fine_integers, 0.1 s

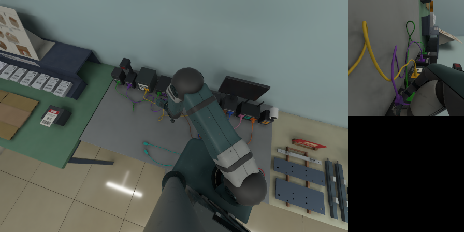R 335 493 53, 66 18 -73, -26 97 0, 4, tips 16 32 125, 16 59 126, 7 45 63. Base. Head 31 69. Camera -12 203 903, 31 19 -93, 52 -85 0
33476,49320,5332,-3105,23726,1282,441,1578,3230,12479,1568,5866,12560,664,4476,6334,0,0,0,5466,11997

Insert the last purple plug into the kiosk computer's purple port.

33687,49936,5304,-3128,23806,1240,0,1666,4160,12246,1699,4940,12273,658,4473,6316,1,0,2,5456,11997
